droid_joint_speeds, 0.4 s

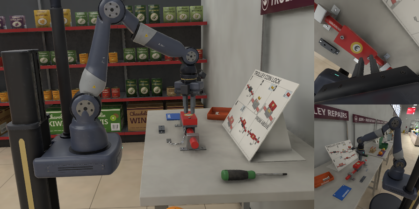R joints -9 24 92 0 63 132, 466 63 127, 0 0 -100, 84 -54 0, 19. Torso joints 466. Base. Camera 317 -1100 432, 1 97 -23, 100 -2 -4

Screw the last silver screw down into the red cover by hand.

[-0.10, 0.02, -0.03, 0.00, 0.01, -1.89, 0.83, 0.000, 0.000, 0.000, 0.000]
